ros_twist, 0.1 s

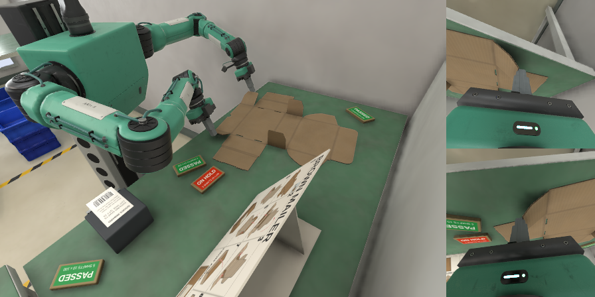R 470 7 825, 42 -8 -90, 25 97 3, 0. L 551 370 828, 41 -11 -91, 18 98 -3, 0. Base. Camera 741 -626 1339, -26 71 -66, 95 29 -7

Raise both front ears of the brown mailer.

right_twist: {linear: {x: 0.038, y: 0.087, z: 0.064}, angular: {x: 0.59, y: 0.31, z: 0.06}}
right_gripper: {position: 0.000}
left_twist: {linear: {x: -0.001, y: -0.091, z: 0.051}, angular: {x: -0.32, y: 0.65, z: -0.09}}
left_gripper: {position: 0.000}
cmd_vel: {linear: {x: 0.000, y: 0.000}, angular: {z: 0.00}}
